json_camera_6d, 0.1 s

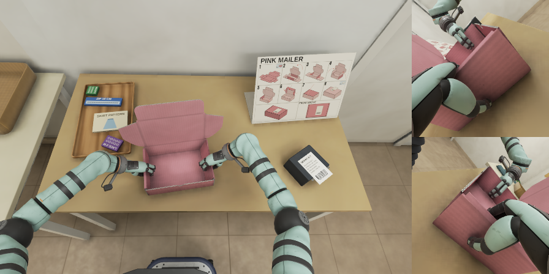R 14 124 916, -19 50 85, -97 1 -23, 17, tips 13 26 104, 18 56 105, 4 57 105. L -232 149 916, 19 45 87, -96 27 7, 11, tips 12 -29 103, 17 -52 104, 3 -53 104. Base. Camera 897, 4 -49 -87
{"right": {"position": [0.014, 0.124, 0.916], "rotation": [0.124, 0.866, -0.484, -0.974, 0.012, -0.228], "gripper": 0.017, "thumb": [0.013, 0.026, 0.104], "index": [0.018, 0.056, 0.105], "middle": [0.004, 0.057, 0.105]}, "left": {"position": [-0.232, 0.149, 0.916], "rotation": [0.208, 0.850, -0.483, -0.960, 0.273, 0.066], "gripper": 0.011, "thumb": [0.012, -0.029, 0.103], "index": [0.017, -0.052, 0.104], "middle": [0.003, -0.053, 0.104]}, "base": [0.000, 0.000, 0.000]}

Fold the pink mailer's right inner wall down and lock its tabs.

{"right": {"position": [0.015, 0.124, 0.917], "rotation": [0.124, 0.865, -0.487, -0.960, -0.019, -0.279], "gripper": 0.002, "thumb": [0.014, 0.042, 0.099], "index": [0.017, 0.041, 0.100], "middle": [0.004, 0.050, 0.102]}, "left": {"position": [-0.232, 0.152, 0.919], "rotation": [0.207, 0.851, -0.482, -0.961, 0.269, 0.064], "gripper": 0.009, "thumb": [0.012, -0.032, 0.103], "index": [0.017, -0.052, 0.104], "middle": [0.003, -0.053, 0.104]}, "base": [0.000, 0.000, 0.000]}
